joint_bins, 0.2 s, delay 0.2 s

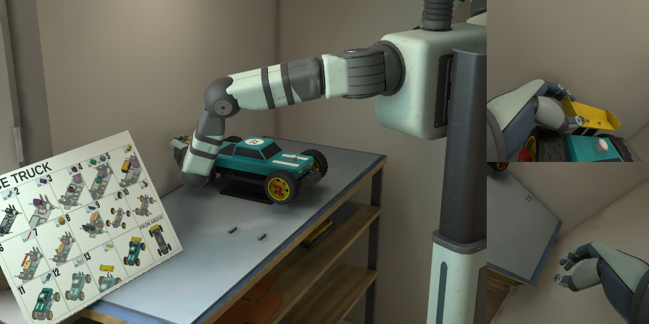R joints 156 28 -4 133 4 14 -33, 444 -258 211, 0 0 -100, 99 17 0, 17, tips 12 25 104, 20 54 106, 5 54 105, -8 34 56. L joints 82 53 23 73 -68 10 8, 582 338 144, 53 -84 -10, -84 -53 -3, 29, tips 14 -16 105, 20 -59 105, 5 -56 105, -8 -35 49. Torso joints 778. Base. Camera -1040 1280 772, 77 -53 -35, -57 -82 -1

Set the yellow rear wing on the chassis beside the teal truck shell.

128 128 128 128 128 128 128 55 128 128 128 128 128 128 128 128 128 128 128 128 128 128 128 128 128 128 128 96 128 130 128 128 126 128 128 126 128 128 128 128 128 128 128 128
